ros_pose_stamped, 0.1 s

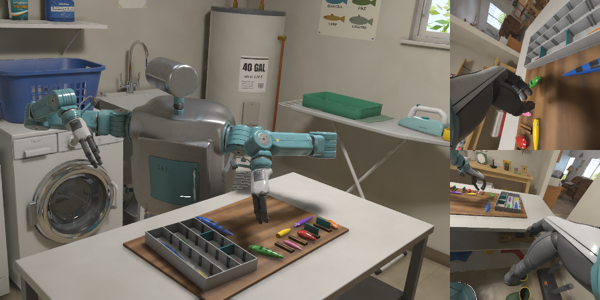R 438 -171 151, -24 41 -88, 87 50 0, 96, tips 15 -12 123, 21 106 124, 4 106 125. L 521 400 79, 6 27 -96, -98 -15 -10, 13, tips 15 -33 124, 24 -60 125, 6 -60 125. Base. Camera 1762 556 674, -93 -21 -31, -25 97 7
right_pose: {position: {x: 0.4384, y: -0.1711, z: 0.1512}, orientation: {x: -0.486, y: -0.840, z: -0.121, w: 0.211}}
right_gripper: {position: 0.0960}
right_thumb: {thumb_x: 0.0150, thumb_y: -0.0120, thumb_z: 0.1231}
right_index: {index_x: 0.0212, index_y: 0.1056, index_z: 0.1243}
right_middle: {middle_x: 0.0040, middle_y: 0.1063, middle_z: 0.1253}
left_pose: {position: {x: 0.5213, y: 0.4001, z: 0.0794}, orientation: {x: -0.756, y: 0.640, z: 0.067, w: 0.124}}
left_gripper: {position: 0.0125}
left_thumb: {thumb_x: 0.0149, thumb_y: -0.0329, thumb_z: 0.1238}
left_index: {index_x: 0.0240, index_y: -0.0604, index_z: 0.1251}
left_middle: {middle_x: 0.0064, middle_y: -0.0605, middle_z: 0.1250}
base: {forward: 0.0000, left: 0.0000, turn_left: 0.000}

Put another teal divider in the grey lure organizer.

right_pose: {position: {x: 0.4386, y: -0.1712, z: 0.1512}, orientation: {x: -0.486, y: -0.840, z: -0.121, w: 0.211}}
left_pose: {position: {x: 0.4898, y: 0.4514, z: 0.0764}, orientation: {x: -0.665, y: 0.734, z: 0.057, w: 0.125}}
left_gripper: {position: 0.0124}
left_thumb: {thumb_x: 0.0149, thumb_y: -0.0326, thumb_z: 0.1239}
left_index: {index_x: 0.0240, index_y: -0.0601, index_z: 0.1251}
left_middle: {middle_x: 0.0063, middle_y: -0.0605, middle_z: 0.1250}
base: {forward: 0.0000, left: -0.0001, turn_left: 0.000}
